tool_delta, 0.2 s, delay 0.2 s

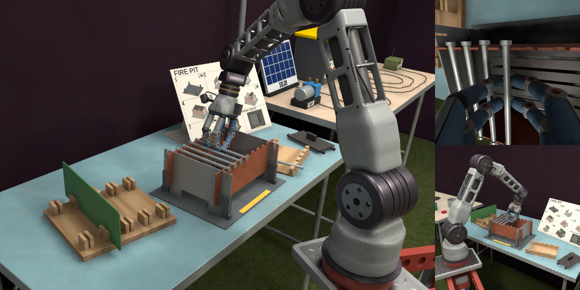R 26 542 1162, -19 94 -28, 55 34 76, 10, tips 18 -14 147, 18 13 147, -18 12 147, -18 -13 147. Base. Camera 681, 3 42 91, 100 -6 0

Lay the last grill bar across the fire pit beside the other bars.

R500499497500500500504t500498500i500502500m500502500r500498500 B500500500
